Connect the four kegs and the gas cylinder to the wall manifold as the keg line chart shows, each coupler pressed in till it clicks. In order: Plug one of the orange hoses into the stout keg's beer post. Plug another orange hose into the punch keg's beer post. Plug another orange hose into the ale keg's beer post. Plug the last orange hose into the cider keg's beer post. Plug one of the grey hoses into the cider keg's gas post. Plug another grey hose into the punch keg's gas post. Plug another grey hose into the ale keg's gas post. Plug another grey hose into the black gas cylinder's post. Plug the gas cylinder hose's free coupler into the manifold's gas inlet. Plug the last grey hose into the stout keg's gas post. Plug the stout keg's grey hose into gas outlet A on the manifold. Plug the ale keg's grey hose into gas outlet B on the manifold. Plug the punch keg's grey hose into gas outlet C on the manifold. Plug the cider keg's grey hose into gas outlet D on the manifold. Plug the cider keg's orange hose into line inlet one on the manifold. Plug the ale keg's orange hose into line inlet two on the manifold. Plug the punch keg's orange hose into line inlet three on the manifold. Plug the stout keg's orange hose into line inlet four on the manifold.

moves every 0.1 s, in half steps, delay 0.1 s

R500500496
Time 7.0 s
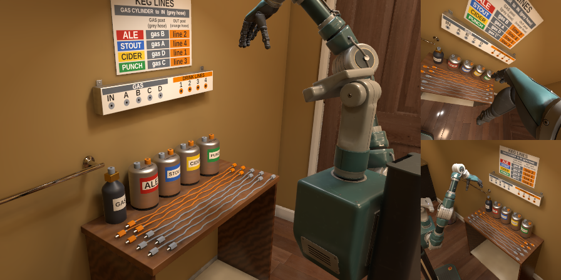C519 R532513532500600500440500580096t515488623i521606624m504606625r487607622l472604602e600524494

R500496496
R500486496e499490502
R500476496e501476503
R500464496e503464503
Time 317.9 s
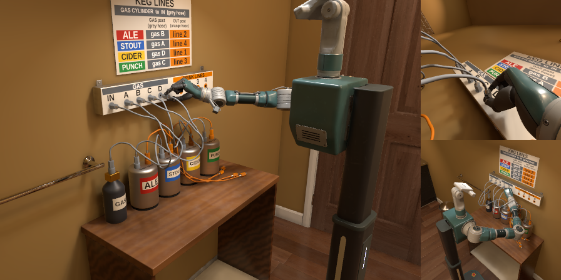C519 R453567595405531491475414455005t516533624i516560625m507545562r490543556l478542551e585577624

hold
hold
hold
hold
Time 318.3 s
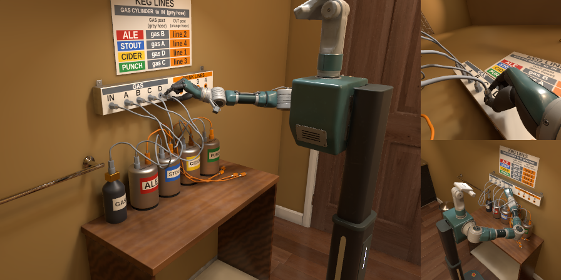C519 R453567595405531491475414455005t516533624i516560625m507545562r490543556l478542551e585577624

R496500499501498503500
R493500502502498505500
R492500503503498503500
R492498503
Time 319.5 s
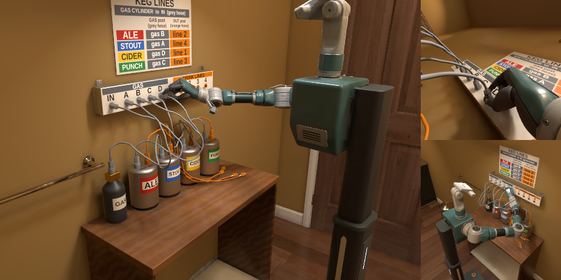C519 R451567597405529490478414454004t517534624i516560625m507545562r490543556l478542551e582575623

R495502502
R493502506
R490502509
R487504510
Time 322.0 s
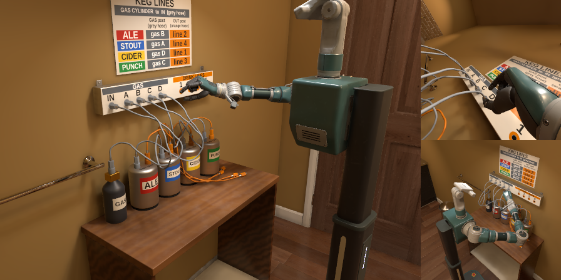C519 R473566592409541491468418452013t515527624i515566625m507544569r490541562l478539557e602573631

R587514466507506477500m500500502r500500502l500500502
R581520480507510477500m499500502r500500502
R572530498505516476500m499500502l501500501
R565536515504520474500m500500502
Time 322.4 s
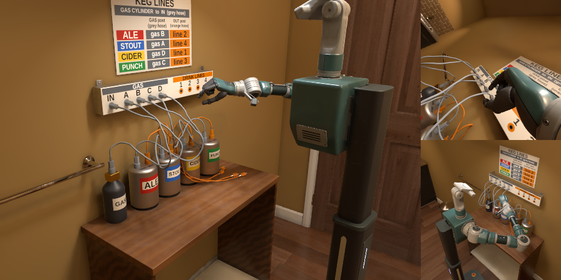C519 R491569586417555497453427451013t515527625i515566625m507543572r490541565l478539559e617570633

R559544530504524474500r500500501
R555546539504526474500
R555550541502528473500
R554548543502530473500
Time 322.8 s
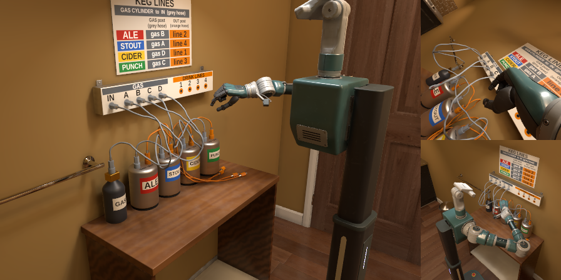C519 R505579593428569512433438459013t515527625i515566625m507543574r490541566l479539559e629568633

R554548543503532475500
R553548545503532475500
R551548544503532475500e536492495
R550548543501532475500e527490496
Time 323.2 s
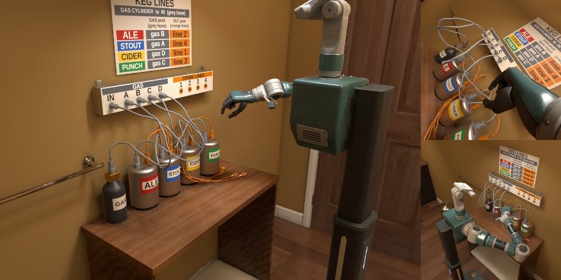C519 R517589603446580527416452474013t515527625i515566625m507543574r490541566l479539559e638568631

R545552539501530475500
R540558535501530475500
R531566531501530475500
R523570529501528475500
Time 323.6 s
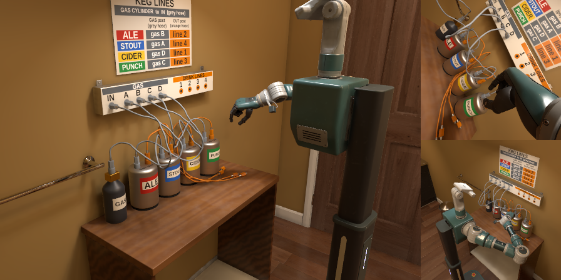C519 R527601613468587537406468494013t515527625i515566625m507543574r490541566l479539559e641568630

R516578524500528472500
R513582522500528472500
R510584519502528473500e452528502
R508584518504528474500e448528501
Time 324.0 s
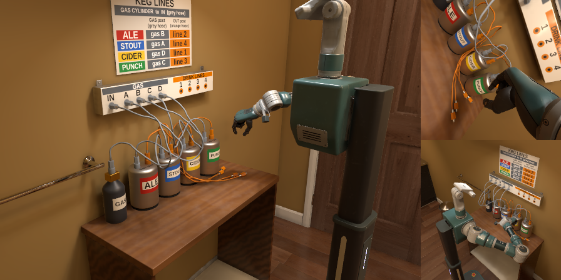C519 R532617619493591541402486514013t515527625i515566625m507543574r490541566l479539559e635573631

R508582518506528474500e445532498
R508582518508528475500e446538494
R507578516508528475500e445534493
R507576516510528476500
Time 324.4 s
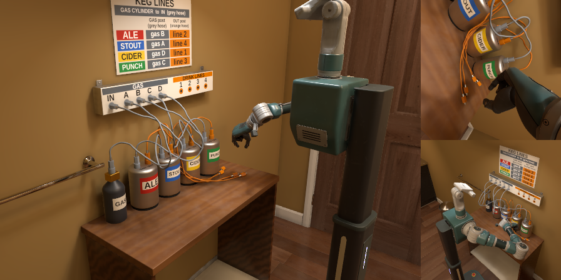C519 R534634623518589543406503533013t515527625i515566625m507543574r490541566l479539559e624580630

R505570515513528477500
R505570515515526478500
R503566514514526480500
R501566513516526481500
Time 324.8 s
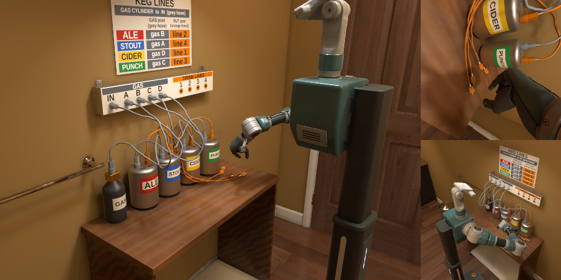C519 R536649627540581543416515552013t515527625i515566625m507543574r490541566l479539559e612587627

R496562511516524482500
R492558510514520486500
R490550509510514491500e458522477
R491540507507508494500
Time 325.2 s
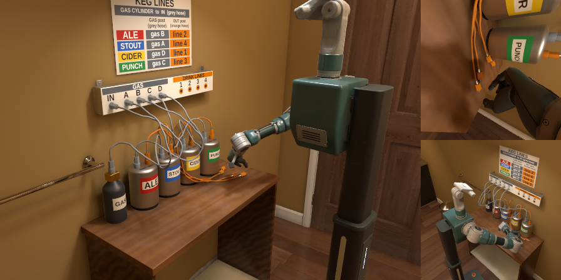C519 R536662630557570542428518567013t515527625i515566625m507543574r490541566l479539559e600596621

R493526506505504498500
R496516500
R498508499
hold
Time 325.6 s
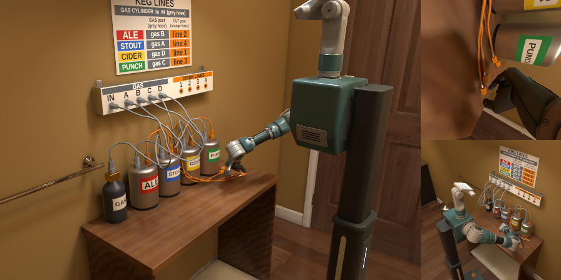C519 R535669632561567542431518571013t515527625i515566625m507543574r490541566l479539559e595598618

hold
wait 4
R500498500
hold
hold
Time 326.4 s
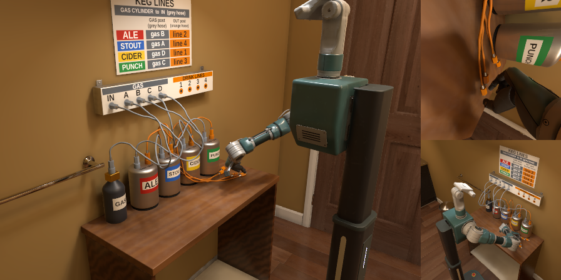C519 R535669632561567542431518570013t515527625i515566625m507543574r490541566l479539559e595598618

hold
R506502511500496500500
R512510524498492499500
R515518527498492499500
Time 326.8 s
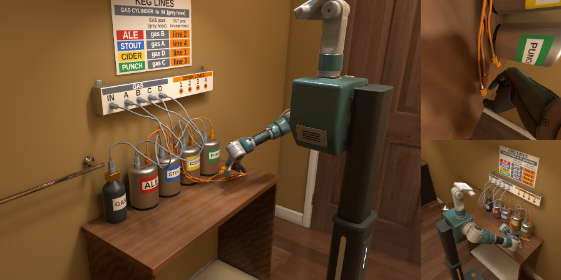C519 R536669634560567543430518569013t515527625i515566625m507543574r490541566l479539559e596598619

R512522520500494500500
R509518506
R509510493500498500500
R512504485
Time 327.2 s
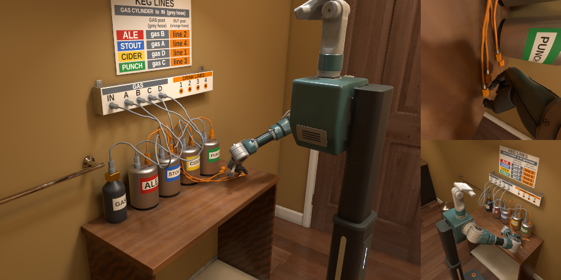C519 R538673638559567545428519567013t515527625i515566625m507543574r490541566l479539559e599598620

R514502486
R514502486
R512500485
R511502487
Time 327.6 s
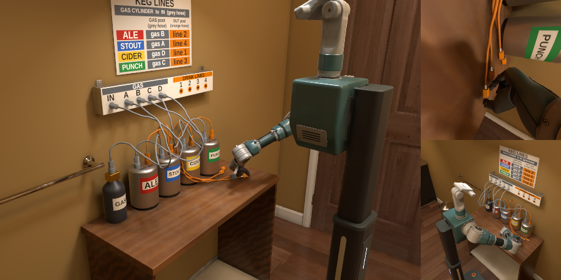C519 R541674635559567545428519566013t515527625i515566625m507543574r490541566l479539559e601599620

R508504490
R502510494
R496512499
R496514500
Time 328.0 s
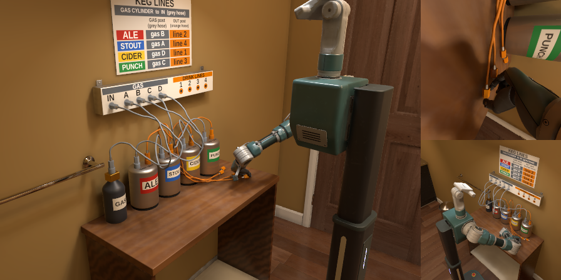C519 R542676634559567545428519566013t515527625i515566625m507543574r490541566l479539559e602600619

R497514501
hold
hold
Ri500502501
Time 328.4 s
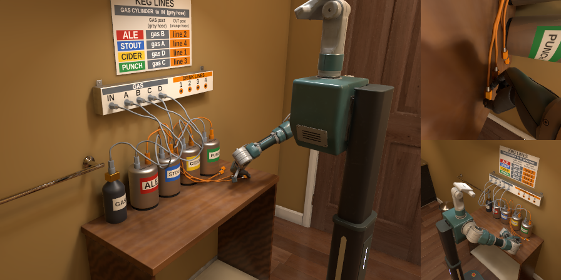C519 R541677635559567546428518567012t515527625i515564625m507543574r490541566l479539559e601601618

Ri500503501
hold
Ri500504501
hold
Ri500505501
hold
R502504494i500506501
R498500493e495494502
R496502494i500506501
R494506493
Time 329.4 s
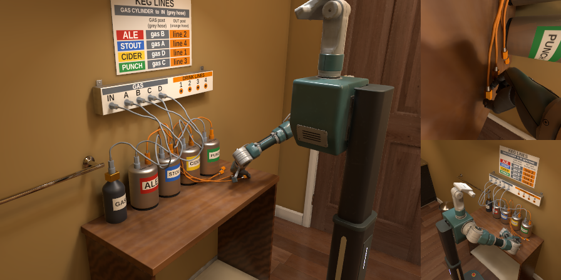C519 R541677634559567545428518567012t515527625i515566625m507543574r490541566l479539559e601601619

hold
R498508493
hold
hold
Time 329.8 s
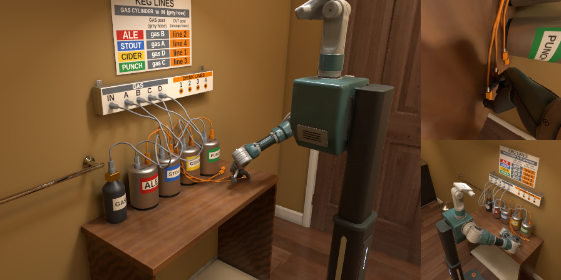C519 R541677634559567546428518567013t515527625i515566625m507543574r490541566l479539559e600600618

Rt500504500i500501501
Rt500506500i501497501
Rt500506499i501496500
Rt500502500i500498500
Rt501515495i502485495m500500499r500500499l500500499
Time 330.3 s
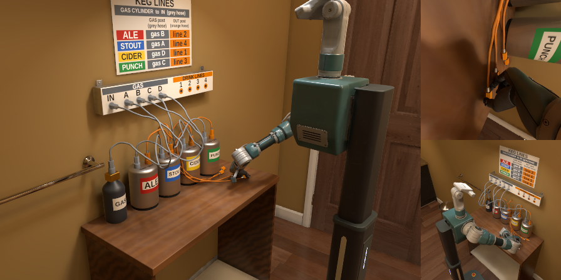C519 R540677634559567546428518567008t515530625i515564626m507543574r490541566l479539559e600601618

Rt503531487i505471487m500500497r500500497l500500497
Rt506541478i509460477
Rt505538480m500500497r500500497
Rm500500497r500500497l501501498
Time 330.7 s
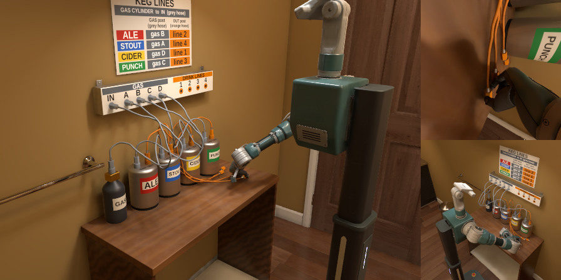C519 R540677635559567546428517567003t515534624i516562625m507543571r490540564l479539557e600600618

R503502493i508462479m500500497l501501498
R503498493t506537480m500500497r500500497l501501498
R501488492i508462478m500500497l500500498
R498472493m500500497r500501497l500500498
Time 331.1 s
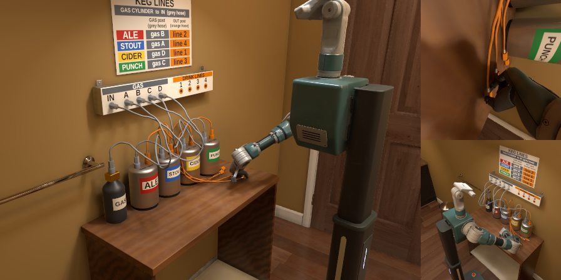C519 R540677634559567545428518566003t515535624i515562625m507544568r490540561l479540555e600600618

R496456494499496504500t505532484i507467483m500500497l500500498
R495448491495492507500t503525490i505474489m500500497r500501497l500501498
R495442491492488510500t502517494i503481493m500500497l500501498
R494440489488484515500i503482494m500501498r500501498
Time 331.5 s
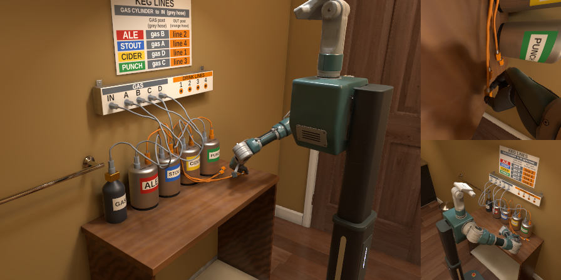C519 R539670633556569546425518564003t516534624i515562625m507544564r490541557l479541552e603597621

R493438486486480520500l500501499e549460528
R492436488487476523500t502520492i504480492r499502499e555454528
R491434486486474525500t502525490i504476490
R491432486485474526500t503528487i505472487
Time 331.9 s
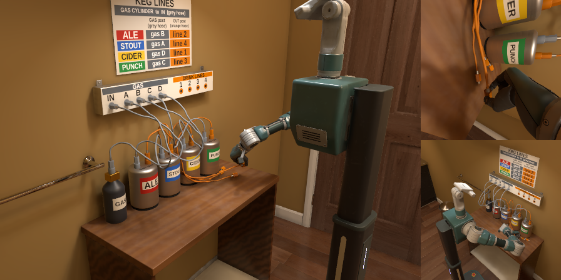C519 R537657631540580546415513551005t516533624i516561625m507545562r490542556l478542551e613589627

R489428485487474527500t503524490i500476489
R488426487490474526500t508527488i496473487
R487424484492474527500t510522492i502480492m500501500
R489424485493474528500t507524491
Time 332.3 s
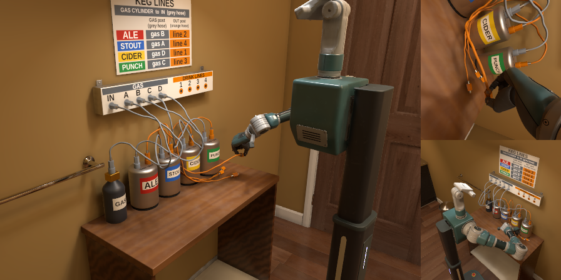C519 R534643628515589543406500534005t513533624i516560625m507545562r490543555l478542550e625582630

R487422484493476529500t505528489i504477490e558462501
R487424484495476528500t503532486i505473487e554462500
R483426483495474528500t502531486
R480428481498474527500t501527489i504476490
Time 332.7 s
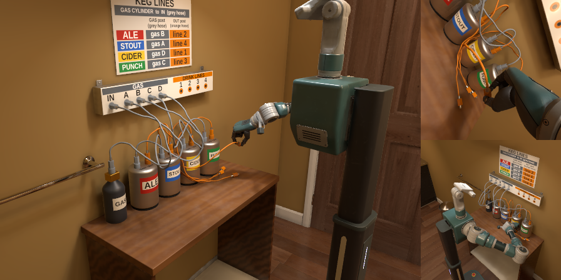C519 R531627625490591540403482517005t518533624i516560625m507545562r490543555l478542550e637574630

R475428482498476527500
R472430478498476527500
R470434477497476529500t503518494i498482493
R466436476498474527500t506518494
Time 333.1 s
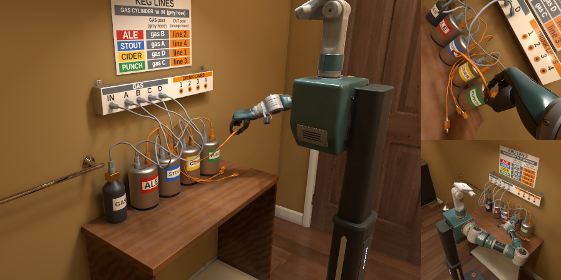C519 R525613622466587534407463500004t514534624i522560625m507546562r490543555l478542550e643570629

R466436476500474528500t507520492i498480491
R465436475499476530500t506526489i503477490
R465436475499476530500t504530487i505474488
R465436475499476530500t502529487
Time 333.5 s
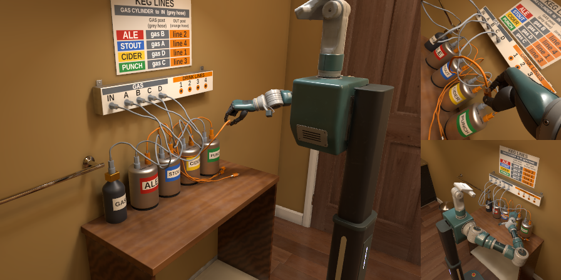C519 R517599617444579526417446485005t519533624i516560625m507546562r490543555l478542550e644569629

R465436475499476530500
R464440477499476530500t502533484i505471485
R461440480497476529500t502536482i506467483
R455442484496478531500t503539479i507464479
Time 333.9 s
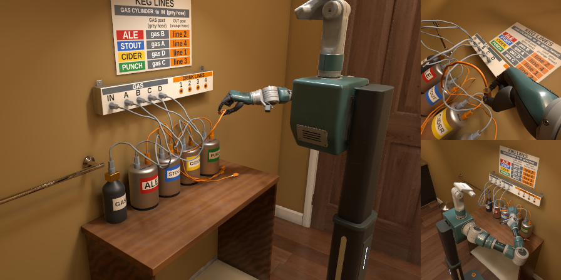C519 R509586612425565514434430472004t519533624i516560625m507546562r490543555l478542550e641571630

R446446489496480533500
R437454497493482534500
R427460510491484533500
R422468518492488531500
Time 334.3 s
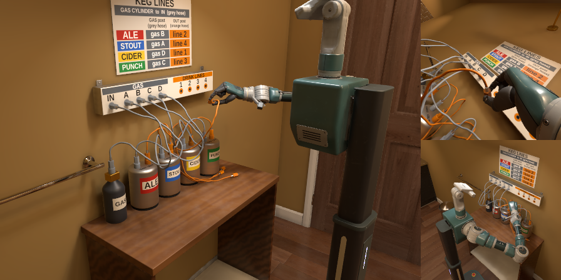C519 R498574610412547500456417467004t518534624i516560625m507546562r490543555l478542550e631578630

R423478526494492526500
R431486527494494519500
R447490526495496513500
R459494522
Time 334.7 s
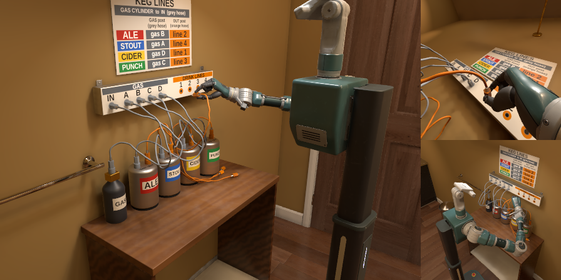C519 R482568615405530491474409469004t518534624i516560625m507546562r490543555l478542550e614586628

R474496516
R484496509t502537481i507466481
Rt501533484i506469484
Rt501530486i505473487
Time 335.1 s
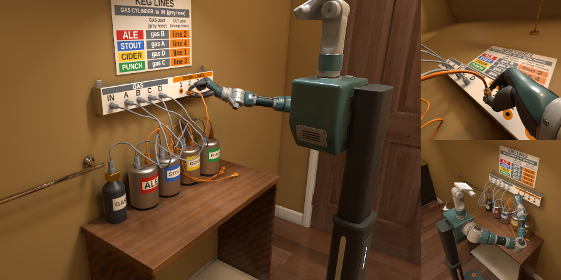C519 R476568619404527490477408470004t518534624i516560625m507546562r490543555l478542550e607585628

Ri505472486
Rt502524490i503478490
R499500497t503518494i502483494
Ri503484494
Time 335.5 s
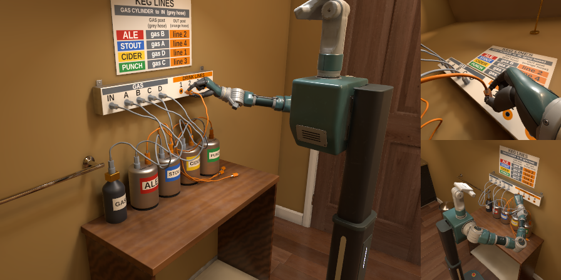C519 R475568619404527490477408470005t514533624i515560625m507546562r490543555l478542550e607585628

Rt504519493
hold
hold
hold
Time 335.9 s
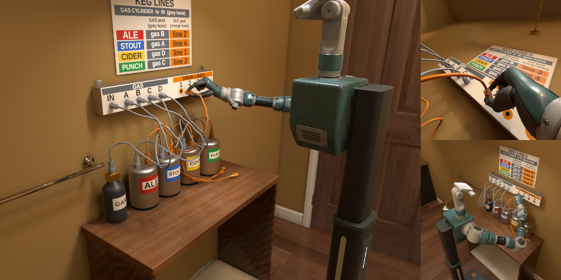C519 R475568619404527490477408470005t514533624i516560625m507546562r490543555l478542550e607585628

hold
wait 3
Rt505520493
hold
hold
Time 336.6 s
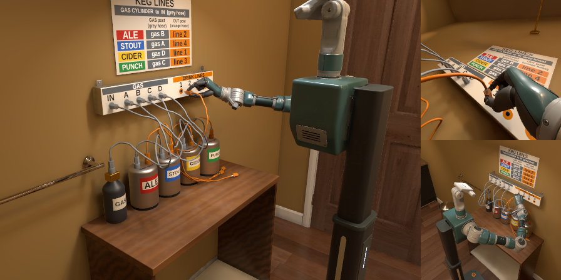C519 R475568619404527490477408470005t515533624i516560625m507546562r490543555l478542550e607585628

hold
hold
hold
hold
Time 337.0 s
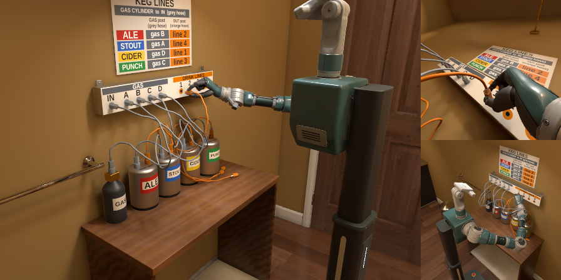C519 R475568619404527490477408470005t516532624i516560625m507546562r490543555l478542550e607585628

hold
hold
hold
hold
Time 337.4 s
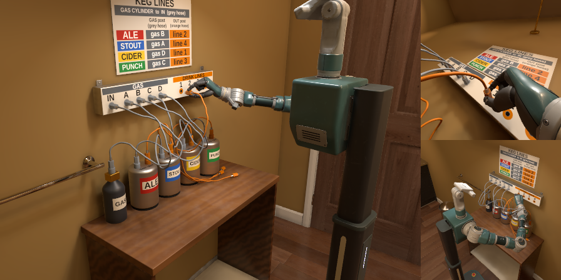C519 R475568619404527490477408470005t516532624i516560625m507546562r490543555l478542550e607585628

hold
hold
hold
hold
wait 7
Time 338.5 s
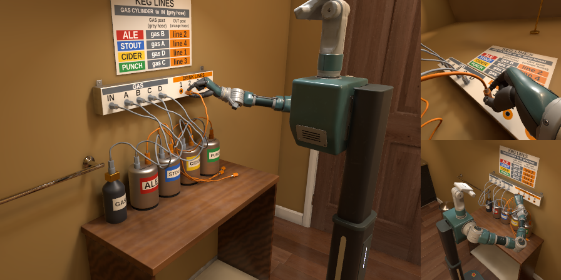C519 R475568619404527490477408470005t516532624i516560625m507546562r490543555l478542550e607585628

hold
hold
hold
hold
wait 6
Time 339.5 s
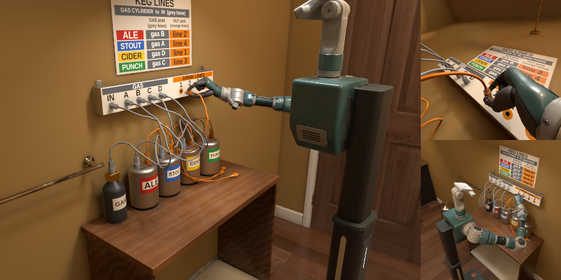C519 R475568619404527490477408470005t516532624i516560625m507546562r490543555l478542550e607585628

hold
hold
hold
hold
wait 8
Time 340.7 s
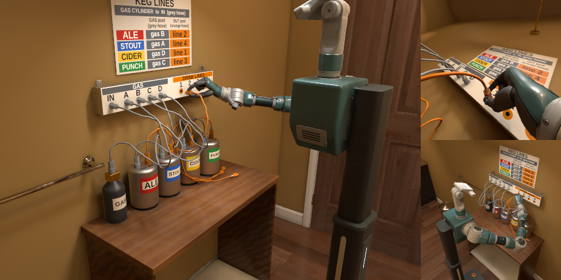C519 R475568619404527490477408470005t516533624i516560625m507546562r490543555l478542550e607585628

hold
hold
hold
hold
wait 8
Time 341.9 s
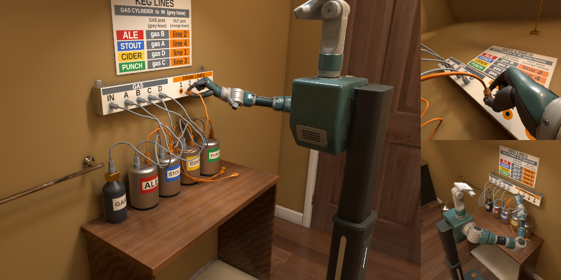C519 R475568619404527490477408470005t516533624i516560625m507546562r490543555l478542550e607585628

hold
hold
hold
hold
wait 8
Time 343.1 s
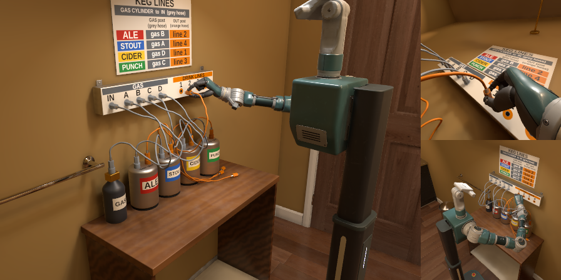C519 R475568619404527490477408470005t516533624i516560625m507546562r490543555l478542550e607585628

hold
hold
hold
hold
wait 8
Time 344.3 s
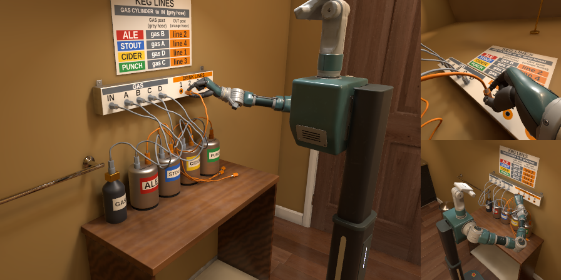C519 R475568619404527490477408470005t516533624i516560625m507546562r490543555l478542550e607585628

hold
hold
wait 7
R496498500503498503500
R490496503504496506500
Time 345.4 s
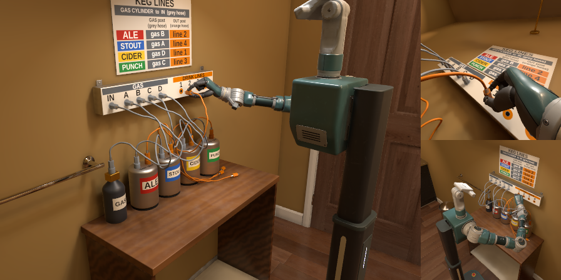C519 R475568619404527490477408470005t516533624i516560625m507546562r490543555l478542550e607585628

R485496505505494509500
R486498503504494506500t502520493
R493498502503496503500t502522492i503483494
Rt502521492i503484494
